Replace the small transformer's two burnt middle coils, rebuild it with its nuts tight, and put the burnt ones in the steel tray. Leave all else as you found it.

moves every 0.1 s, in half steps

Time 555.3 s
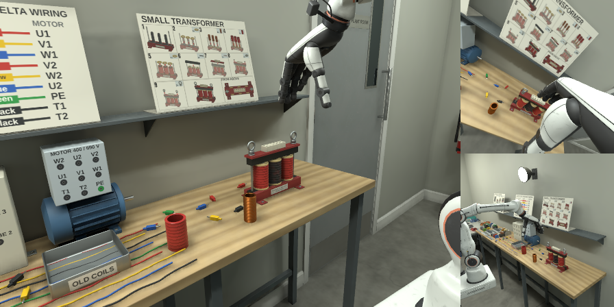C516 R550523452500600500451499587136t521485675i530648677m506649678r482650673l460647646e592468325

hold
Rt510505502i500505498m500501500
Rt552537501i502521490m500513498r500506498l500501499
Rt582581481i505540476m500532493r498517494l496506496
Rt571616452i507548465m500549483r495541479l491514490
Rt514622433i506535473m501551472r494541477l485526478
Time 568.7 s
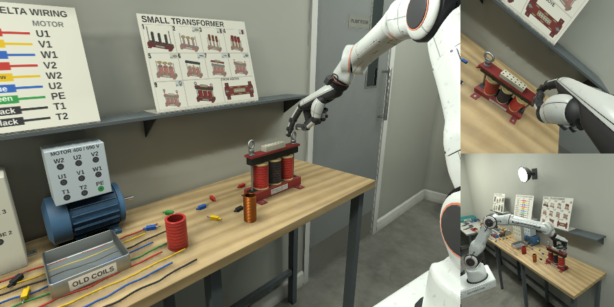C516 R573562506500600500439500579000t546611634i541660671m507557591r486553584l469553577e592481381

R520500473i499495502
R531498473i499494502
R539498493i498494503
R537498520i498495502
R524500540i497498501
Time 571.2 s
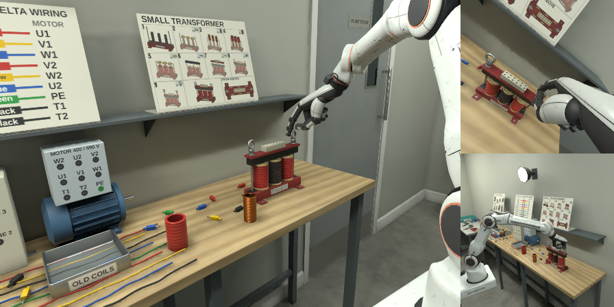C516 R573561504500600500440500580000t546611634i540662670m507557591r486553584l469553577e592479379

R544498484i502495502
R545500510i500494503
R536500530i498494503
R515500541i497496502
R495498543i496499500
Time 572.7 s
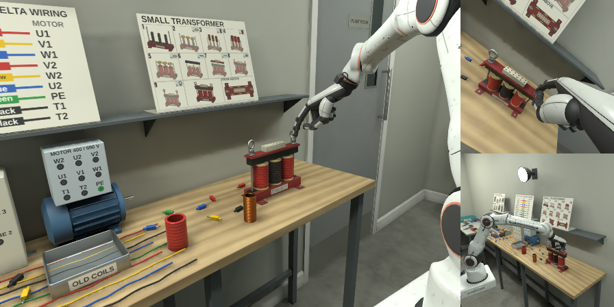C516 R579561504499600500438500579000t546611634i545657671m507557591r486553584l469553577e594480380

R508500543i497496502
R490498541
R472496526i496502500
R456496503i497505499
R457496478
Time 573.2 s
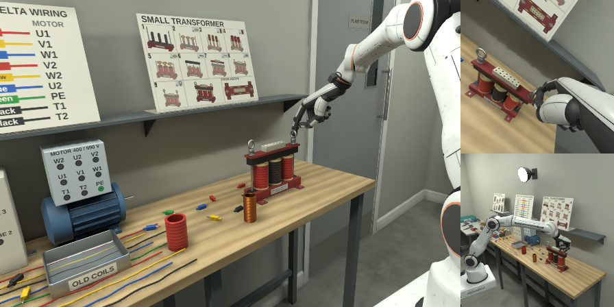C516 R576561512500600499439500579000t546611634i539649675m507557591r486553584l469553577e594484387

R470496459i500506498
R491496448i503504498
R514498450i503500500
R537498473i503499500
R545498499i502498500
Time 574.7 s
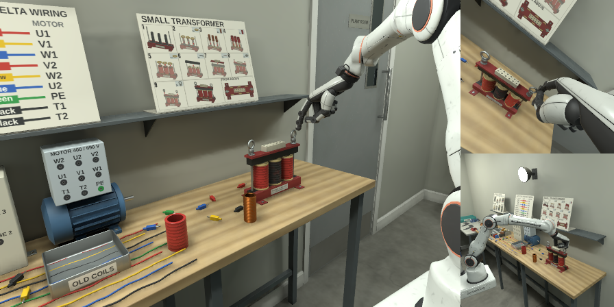C516 R581554508500600500439500579000t546611634i541656673m507557591r486553584l469553577e595481383

R501460498
R501472498
R501484498
hold
hold
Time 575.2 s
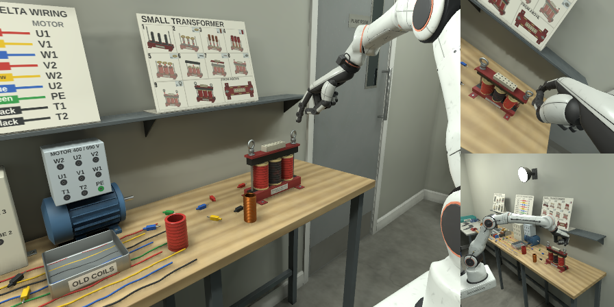C516 R582548508500600500439500579000t546611634i541656673m507557591r486553584l469553577e595481382

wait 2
Rt500491511i499499501m500499506
Rt496461534i496497502m500501533r500501502l500500501
Rt487422544i494493504m500536574r500500502l501500502
Rt478392530i494491505m501582577r500502507l501501504
Rt482421511i496495503m501579549r500501505
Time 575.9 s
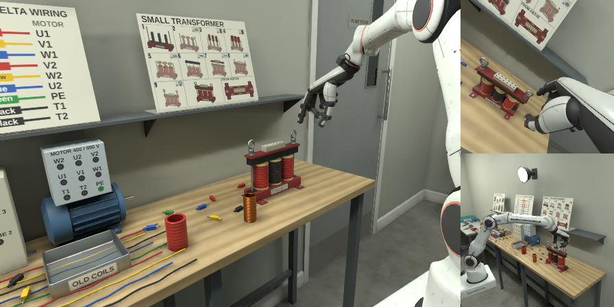C516 R581548508500600500439500579061t535537680i535650676m507589665r486554587l469553579e595481382

Rt487449496i499499501m502551513r500501504l501500502
Rt494479495i500501500m501524500r500501502l501500502
Rr500501502
hold
R496498499t500504501i500498501m500497500r499502503l500502502
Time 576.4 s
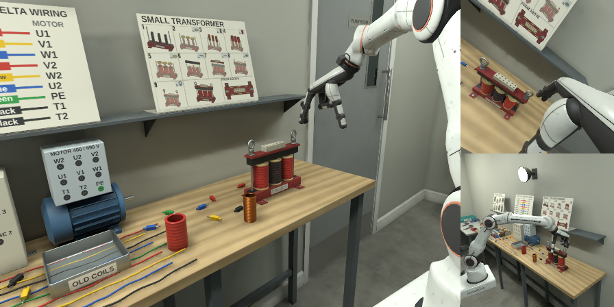C516 R581548508500600500439500579136t521485675i534647678m509648678r486556592l470554583e595481382

R480494510505496504500t500511502i500493501m500490500
R460490524510492508500t500512501i500488500m500489500
R440486536515490512500t500512500i500489500m500489500
R427484544518490515500t500509499i500491499m500488499
R429488543516490514500t500510500i500489500m500488500
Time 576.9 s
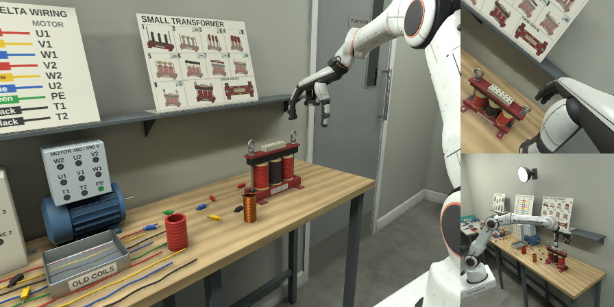C516 R568546516491599509434488574110t522501677i534633678m509632678r486557594l470556585e593484386

R440494538515490512500t500512500i500489500m500488500
R460508524511492510500t500512500i500488500m500488500
R480520510t500510500i500488500m500488500
R496516501503500503500t500510500i500488500m500488500
R499504497t500510500i500488500m500488500
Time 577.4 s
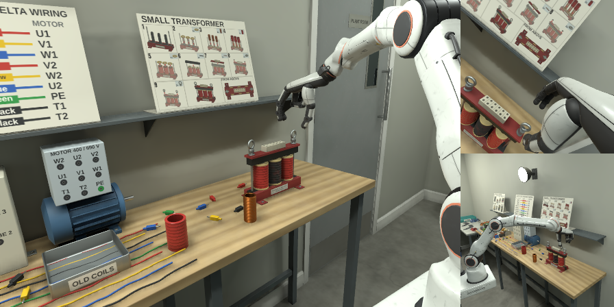C516 R559548522484598515431478569074t522518677i534614678m509613678r486557594l470556585e592487391

Rt500509500i500488500m500488500
Rt500509500i500488500m500488500
Rt500509500i500488500m500488500
Rt500510500i500495500m500495500
Rt500510500i500495500m500496500
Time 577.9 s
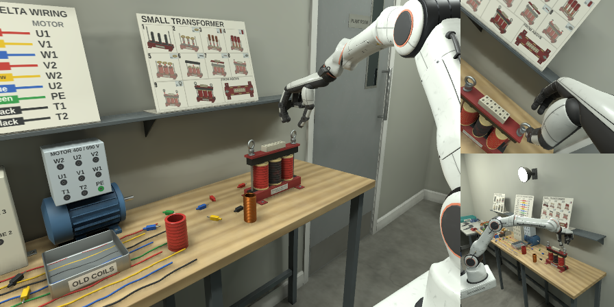C516 R559548522484598515431478569042t521532677i534596678m509595678r486557594l470556585e592487390

Rt500506499i500495499m500496499r500500499l501500499
Rt499500500i500499500m500499500r500499500l501500500
Rt500500499i500499500m500499500
R501506498t500505499i500498500m500499500r500500497l500500497
R501528498t500503500m500497500r500501500l500499500
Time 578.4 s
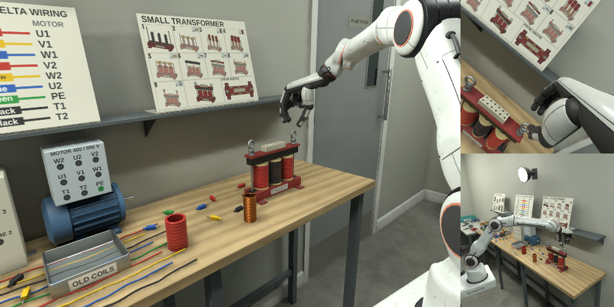C516 R559549522484597515431478569033t521538676i534593678m509593678r486557593l470556584e592487390

R501546498t500503501i500495500m500496500r500500501l500500501
R501550498t500502501i500496500m500496500r500500502
R499538497t500504500i500496500m500496500
R501518498t500505500i500495500m500496500
Rt500505500m500496500
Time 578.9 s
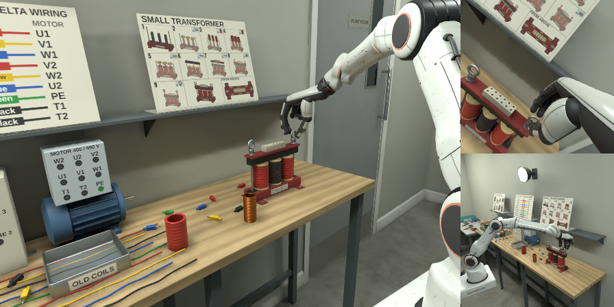C516 R559559523484598515431478569021t522544677i534586678m509587678r486557594l469556585e592488392

R501496496t500504500i500496500m500496500
Rt500505500i500495500m500496500
Rt500505500i500495500m500496500
Rt500505500i500495500m500495500
Rt500505500i500495500m500495500
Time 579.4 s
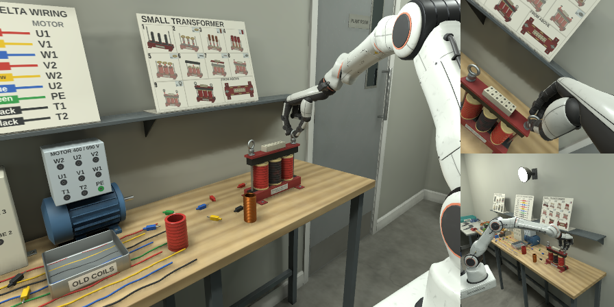C516 R559559523484597515431478569007t522551677i534579678m509580678r486557594l469556585e592488392

Rt499505500i500495500m500495500
Rt499505500i500496500m500495500
Rt500501500i500499500m500499500
Rt501504498i499498499m500499499r500500499l501500499
Rt501506497i499497498m500498498r500500496l501500496
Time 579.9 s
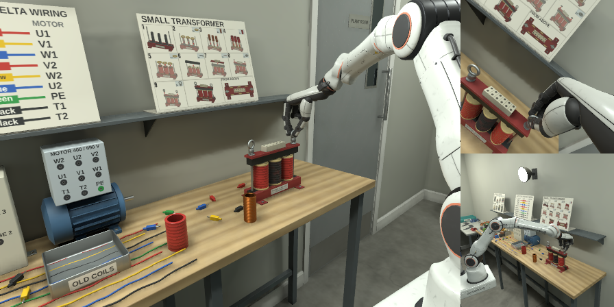C516 R559559523484597515431478569000t521554677i534575678m509576678r486557594l470556585e592488392

hold
Rt501506499i499496499m500497499r500500496l501501496
R501494498r500500496l501501496
R501490498r500500496
R501488498r500501496l500501497
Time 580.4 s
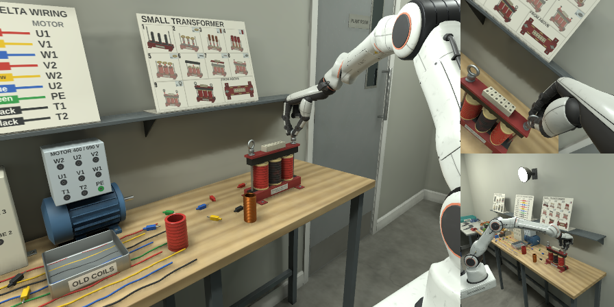C516 R559559523484597515431478569000t522556677i534575678m509576678r486557587l470557578e592488392

R499490496r500501496l500501497
hold
Rr500501497l500501497
R501498498
Rr499502498
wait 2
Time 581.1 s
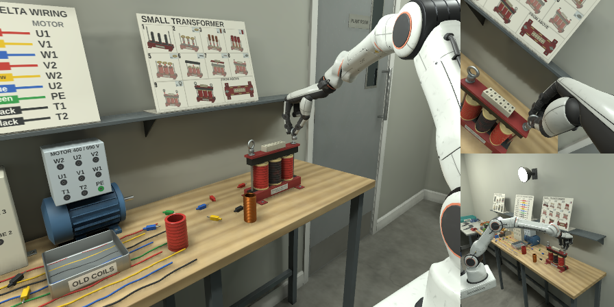C516 R559558523484598515431478569000t522556677i533575678m509575678r486559581l469559574e592488391

R499492497
R501486498
R516482510503496503500
R535482527504492506500
R550506539505490508500
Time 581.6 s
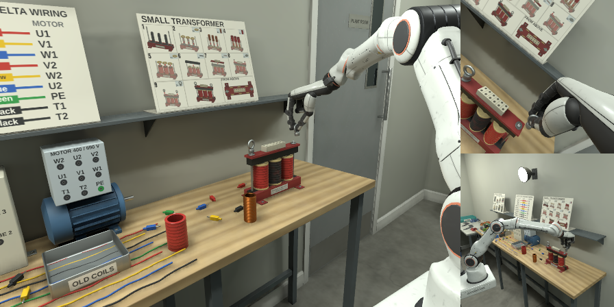C516 R563554527481597517429475566000t522556676i533575678m509575678r486559581l469559574e594490394

R555536543505488510500
R547564536504490508500
R532578524504494506500
R513582511503496503500
R508582503
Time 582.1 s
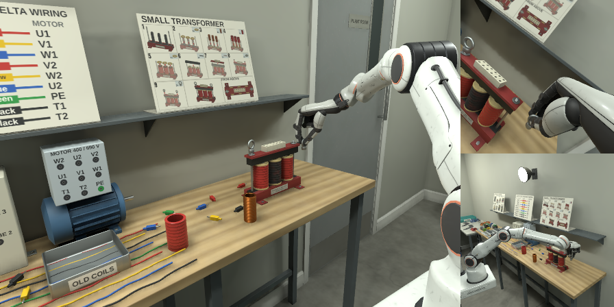C516 R572574535475595517426469560000t522556677i533575678m509575678r486559581l469559574e601505406

R503580499
R501576498
R499578497
R499574497
R499562496
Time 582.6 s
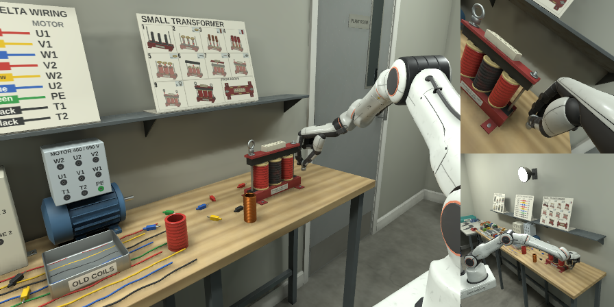C516 R572596535475595517426469560000t522556677i533575678m509575678r486559581l469559574e602511411

R499548496
R501530498
R501518498
R499512497
R499508497
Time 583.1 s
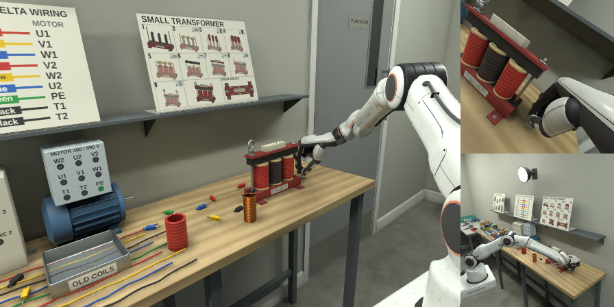C516 R572603535475595518426469560000t522556677i533575678m509575678r486559581l469559574e602515413

R499504497
R499500497
hold
hold
R499502497t500503499i500498499m500498499
